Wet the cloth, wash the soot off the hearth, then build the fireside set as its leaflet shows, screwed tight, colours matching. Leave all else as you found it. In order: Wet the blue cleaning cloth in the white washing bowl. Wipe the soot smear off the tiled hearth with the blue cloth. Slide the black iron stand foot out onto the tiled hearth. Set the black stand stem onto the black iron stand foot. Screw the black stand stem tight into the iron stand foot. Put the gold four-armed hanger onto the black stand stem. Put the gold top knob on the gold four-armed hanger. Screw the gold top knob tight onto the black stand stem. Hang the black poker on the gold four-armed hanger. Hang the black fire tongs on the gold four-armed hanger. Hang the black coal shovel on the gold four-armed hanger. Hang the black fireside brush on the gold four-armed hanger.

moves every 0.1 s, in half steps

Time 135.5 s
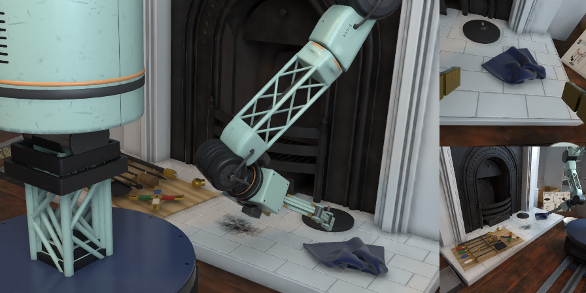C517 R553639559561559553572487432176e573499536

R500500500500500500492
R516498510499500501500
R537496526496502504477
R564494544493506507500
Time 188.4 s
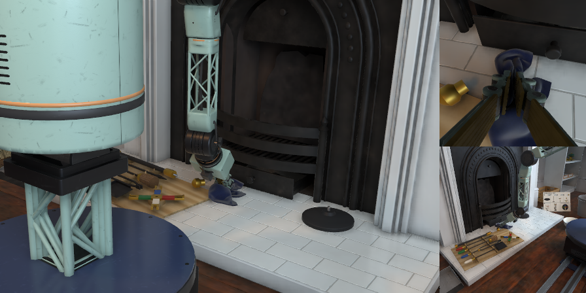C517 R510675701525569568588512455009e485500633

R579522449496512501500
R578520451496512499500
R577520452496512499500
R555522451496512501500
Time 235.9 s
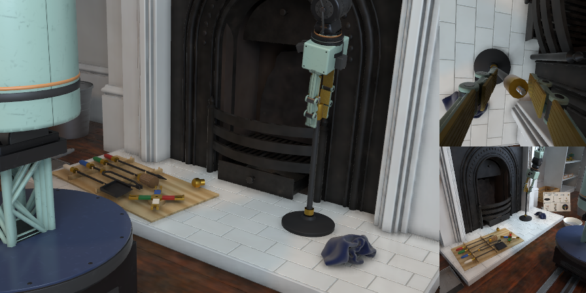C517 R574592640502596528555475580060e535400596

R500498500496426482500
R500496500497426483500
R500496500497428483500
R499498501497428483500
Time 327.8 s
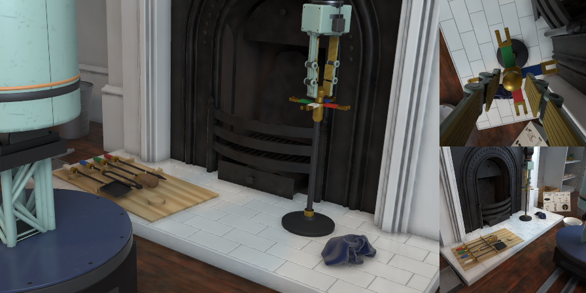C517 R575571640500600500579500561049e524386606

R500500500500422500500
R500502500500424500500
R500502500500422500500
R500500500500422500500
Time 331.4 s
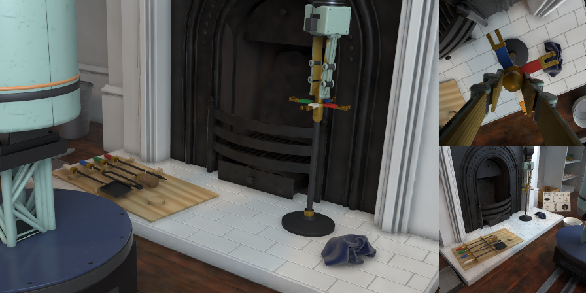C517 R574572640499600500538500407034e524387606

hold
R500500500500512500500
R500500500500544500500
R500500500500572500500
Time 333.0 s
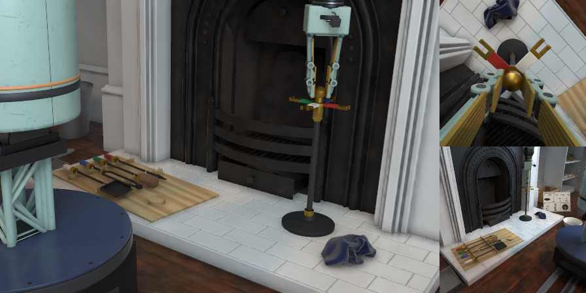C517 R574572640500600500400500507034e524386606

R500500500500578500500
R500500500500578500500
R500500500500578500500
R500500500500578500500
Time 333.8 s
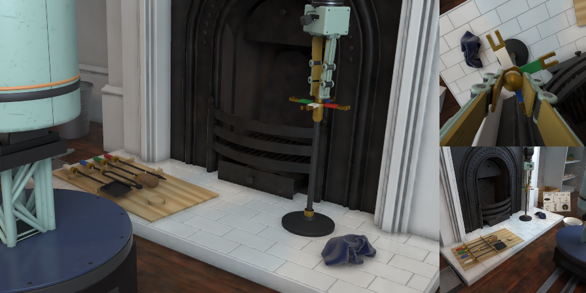C517 R574572640500600500470500596034e524386606

R500500500500578500500
R500500500500578500500
R500500500500578500500
R500500500500578500500
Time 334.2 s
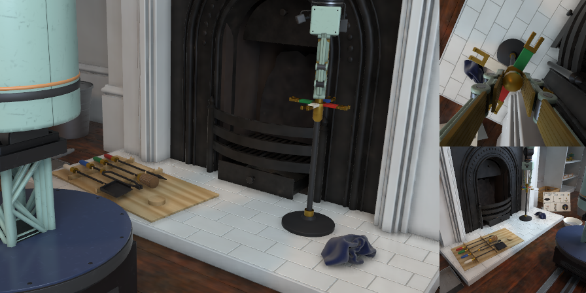C517 R574572640500600500530500596034e524386606

R500498500500578500500
R500498500500576500500
R500498500500576500500
R500498500500578500500
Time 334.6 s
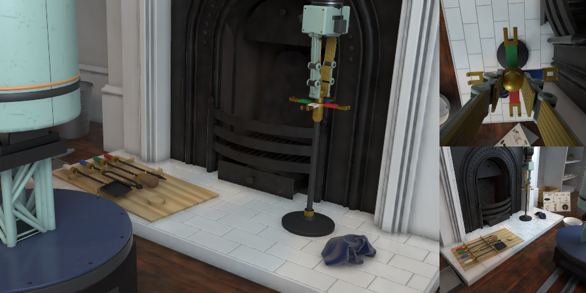C517 R574572640500600500578500563034e524386606

R500498500500578500500
R500498500500578500500
R500498500500578500500
R500498500500580500500
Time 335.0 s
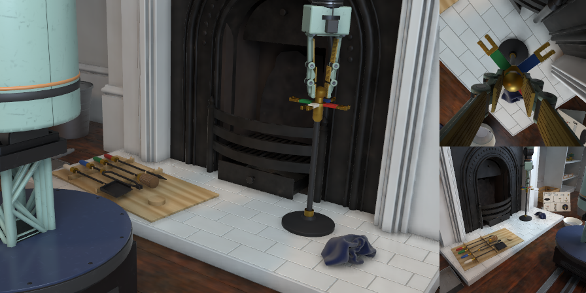C517 R574572640500600500600500507034e524386606

R500498500500582500500
R500498500500580500500
R500498500500580500500
R500498500500576500500
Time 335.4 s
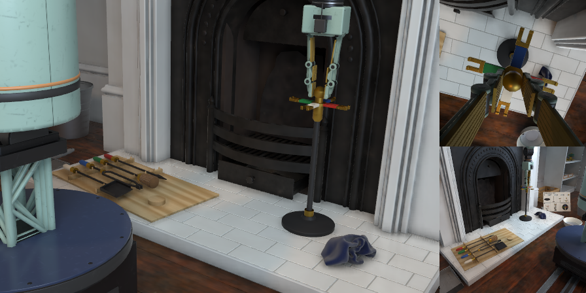C517 R574572640500600500585500447034e524387606

R500498500500546500500
R500498500500516500500
hold
hold
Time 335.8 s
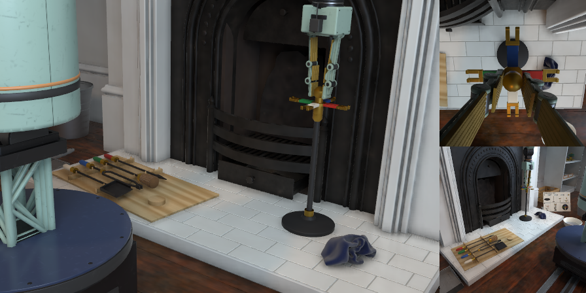C517 R574572640500600500572500431034e524387606

hold
hold
hold
R500500500
hold
hold
R500500500500500500514
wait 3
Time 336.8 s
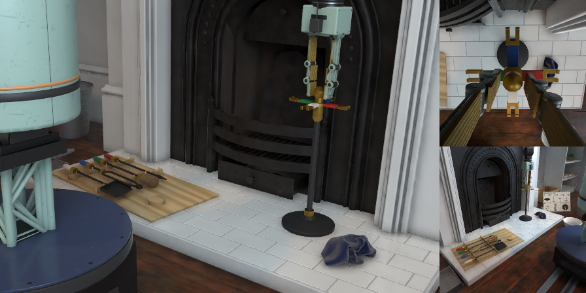C517 R574572640500600500572500431049e524387606

hold
hold
R500500500500482500500
R500500500500448500500
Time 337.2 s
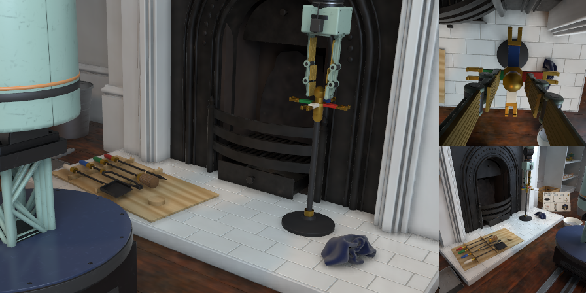C517 R574572640500600500579500439049e524387606

R500500500500426500500
R500500500500420500500
R500502500500420500500
R500502500500420500500
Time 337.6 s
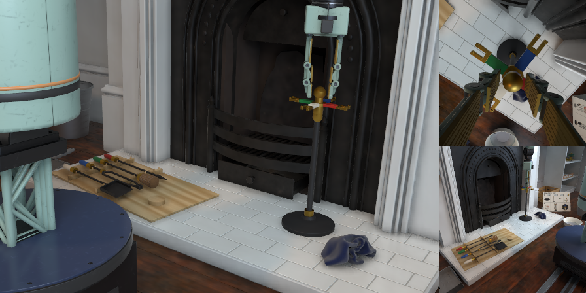C517 R574573640500600499600500496048e524387606

R500500500500420500500
R500500500500420500500
R500500500499420501500
R500500500499420501500
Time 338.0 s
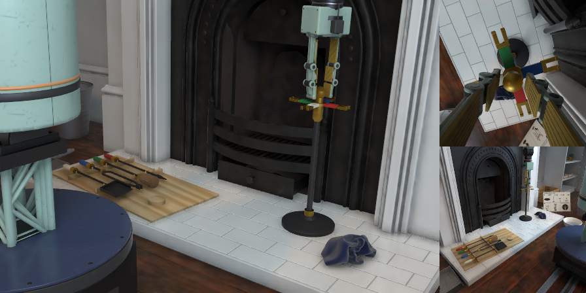C517 R574573640500600499584501554049e524387607

R500500500501420501500
R500500500501420501500
R500502500500422500500
R500500500500422500500
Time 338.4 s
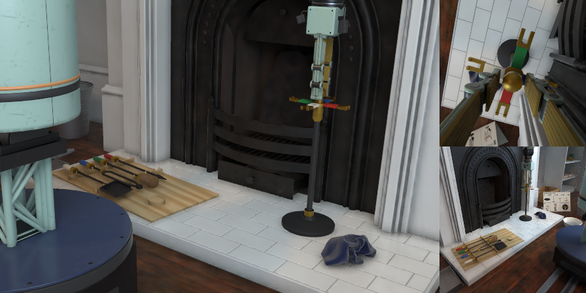C517 R574573640500600499538501593049e524387606

R500500500500420500500
R500500500500438500500
R500500500500472500500
R500500500
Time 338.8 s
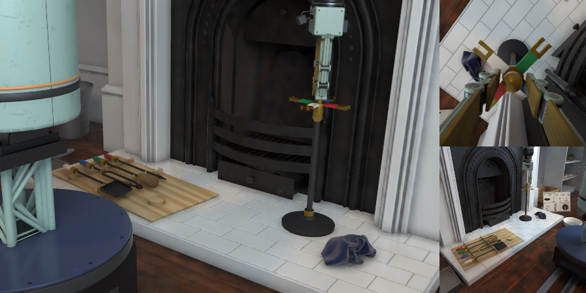C517 R574573640500600500502500600049e524387606

hold
R500500500500500500460
R500500500500500500460
R500500500500500500460
R500500500500500500460
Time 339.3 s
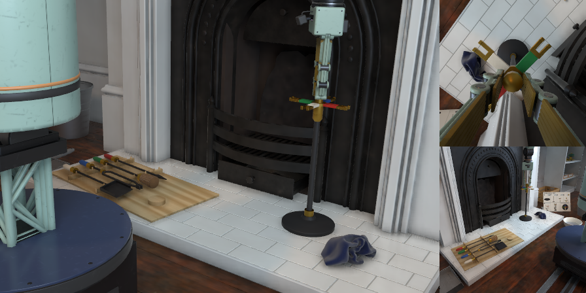C517 R574573640500600499502501600035e524387606

hold
hold
R500500500500518500500
R500500500500552500500
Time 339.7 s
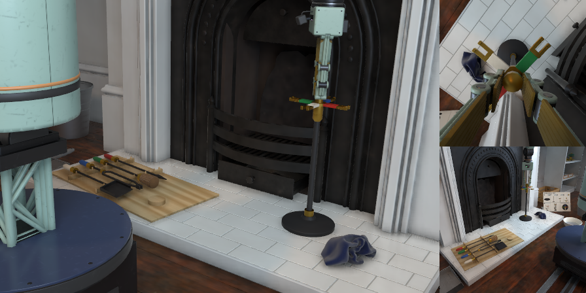C517 R574573640500600500508500600034e524387606

R500500500500574500500
R500500500500578500500
R500500500500580500500
R500500500500580500500
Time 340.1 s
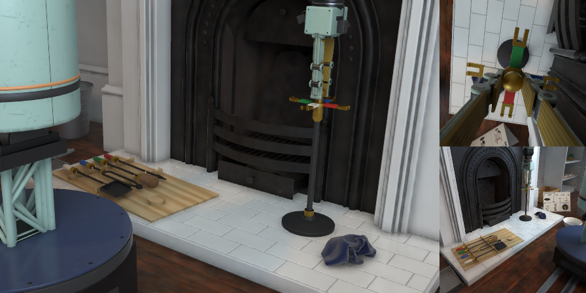C517 R574573640500600500562500579034e524387606

R500500500500580500500
R500500500500578500500
R500500500500578500500
R500500500500580500500
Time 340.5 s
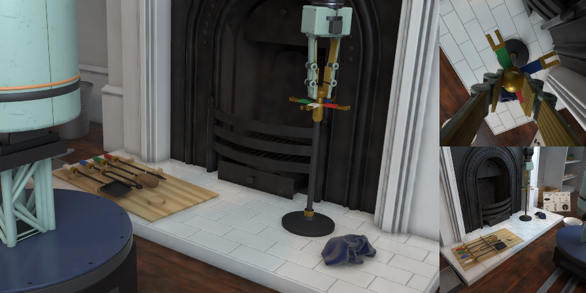C517 R574573640500600500596500529034e524387606

R500500500499572499500
R500500500499558499500
R500500500500550500500
R500500500500550500500
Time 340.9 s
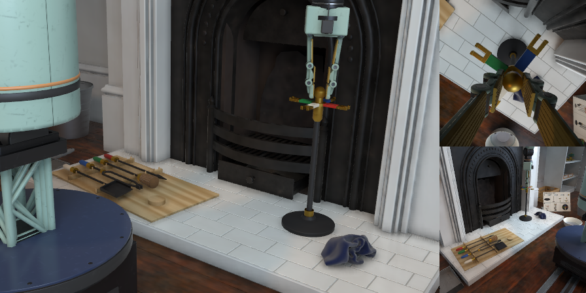C517 R574573640500600499599500484035e524387606

R500500500500550500500
R499500501500548500500
R500500500500550500500
R500500500500550500500
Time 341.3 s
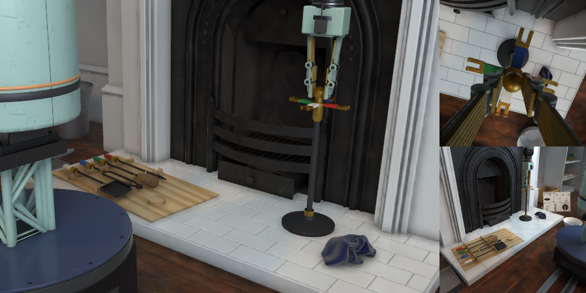C517 R574573640500600500587500450035e524387606

R500500500500540500500
hold
R500500500500506500500
hold
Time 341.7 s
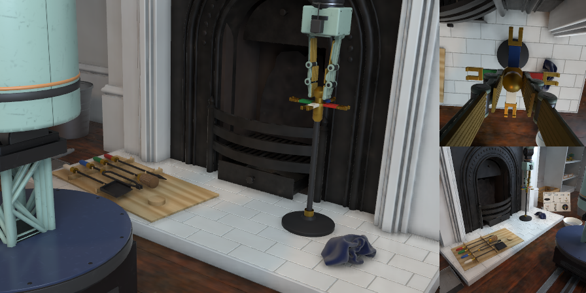C517 R574573640500600500577500436034e524387606

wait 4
R499502501
hold
hold
hold
R500500500500500500500
hold
hold
hold
R500500500
hold
hold
hold
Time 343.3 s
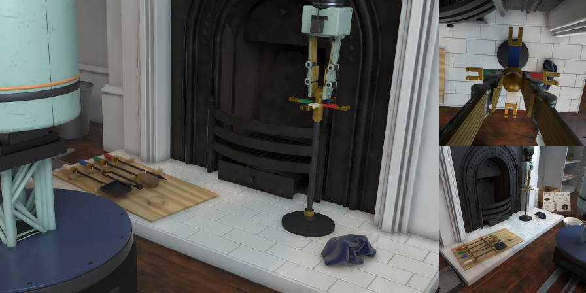C517 R574573640500600500576500436034e524387606

R500500500500500500517
hold
hold
hold
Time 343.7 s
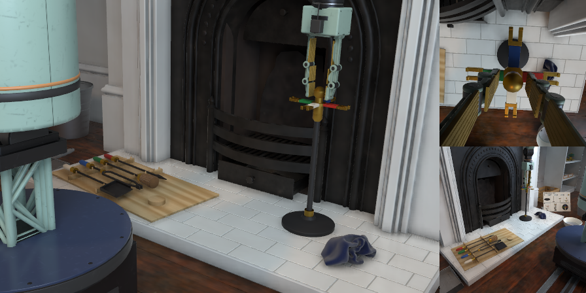C517 R574573640500600500576500436051e524387606

hold
hold
R500480500
R499458501
R499434501
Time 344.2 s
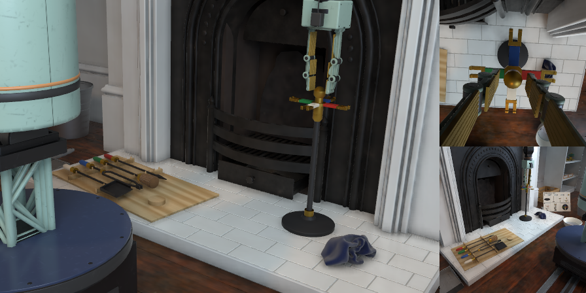C517 R574567640500600500576500436051e523383606

R494428503503496500500
R483438511511488497500
R473462518517478494500
R467486521517474492500
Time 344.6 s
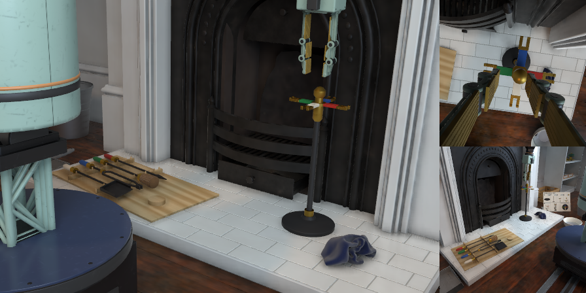C517 R570555643504600509583502445051e519370603

R466494523514472489497
R470500521511474486500
R473498518507476484500
R472502517500474483500
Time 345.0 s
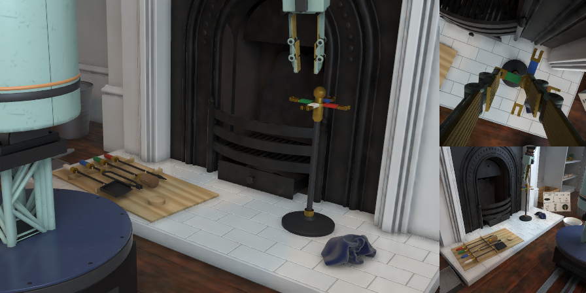C517 R564555648513598517592494462048e515365604

R469510520494472480500
R470514521493472479500
R479514515493480484500
R486512506493488490500
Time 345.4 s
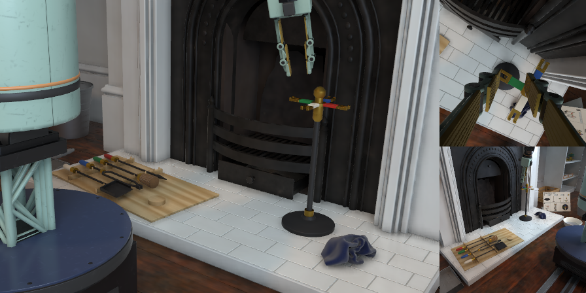C517 R559557651523596516596481480048e509365612

R490512501493492493500
R490510504492492494500
R490512504492492494500
R490512504493492493500
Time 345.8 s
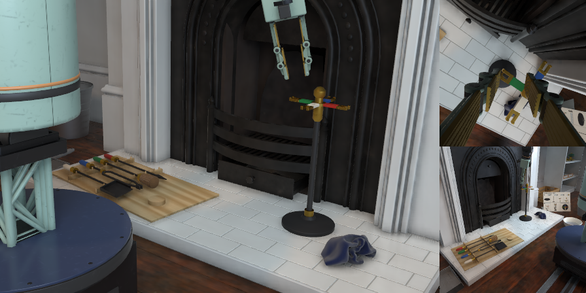C517 R557560652527596513596475487048e507367616

R490510504493492493500
R486520508490486490500
R476540513482478484500
R472560517473472482497
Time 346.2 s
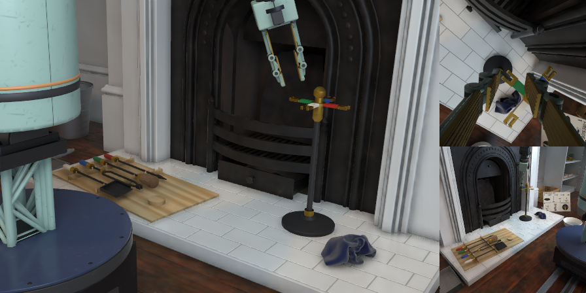C517 R553566654533594507594467503048e503371623

R469570517469470480500
R470578515465470482500
R470584515463472483500
R470594515462474484500
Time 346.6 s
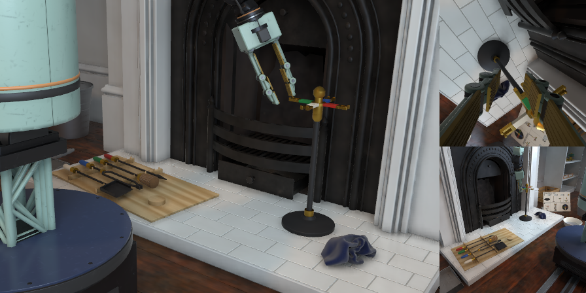C517 R548580657546589492585459532048e494389640

R463616514462474487496
R501506501500500500500
R528434494518512501505
hold
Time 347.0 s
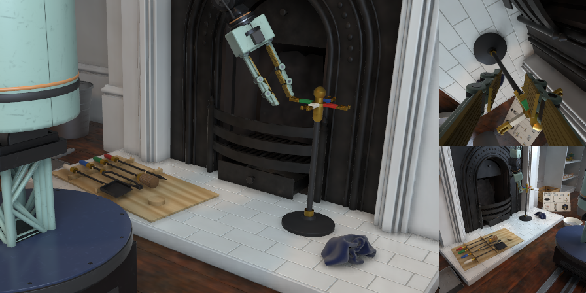C517 R547580659549586490583457536045e489394646

hold
R501504499
hold
R500500500500500500492
